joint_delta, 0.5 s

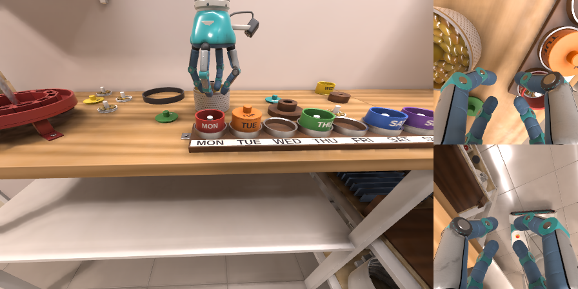R joints 47 129 -74 110 116 -62 -141, 242 -619 103, 1 1 -100, -65 76 0, 30, tips 0 -22 123, 22 0 123, 0 21 123, -22 0 123. L joints 81 42 -66 91 -93 93 -26, 489 140 84, 0 0 -100, -2 -100 0, 33, tips 0 23 123, 24 0 123, 0 -23 123, -24 0 123. Torso joints 423. Base. Head 18 34. Camera 161 27 173, 79 25 -56, 31 -95 0

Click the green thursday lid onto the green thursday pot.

R500500500500500500500501t500499500i501500500m500500500r500500500 L413656509581493460425501t500501500i500500500m500500500r500500500 B500500500 E499500
